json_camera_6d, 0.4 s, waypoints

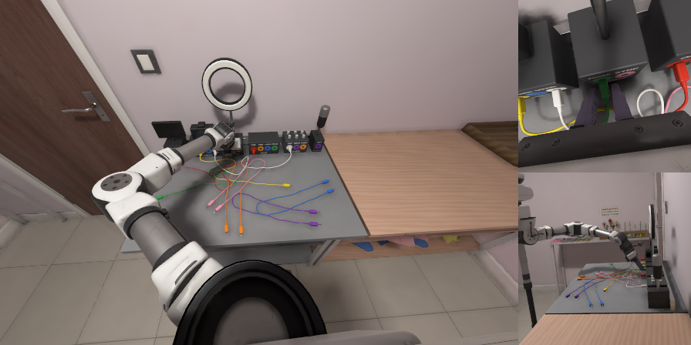R -140 -104 855, -4 18 98, 100 -5 4, 23. Base. Camera 1414, 0 -67 -74
{"arm": {"position": [-0.140, -0.104, 0.855], "rotation": [-0.054, -0.983, 0.178, 0.998, -0.047, 0.044], "gripper": 0.023}, "base": [0.000, 0.000, 0.000]}

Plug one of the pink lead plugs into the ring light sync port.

{"arm": {"position": [-0.137, -0.090, 0.804], "rotation": [-0.238, -0.959, 0.155, 0.960, -0.207, 0.190], "gripper": 0.031}, "base": [0.000, 0.000, 0.000]}
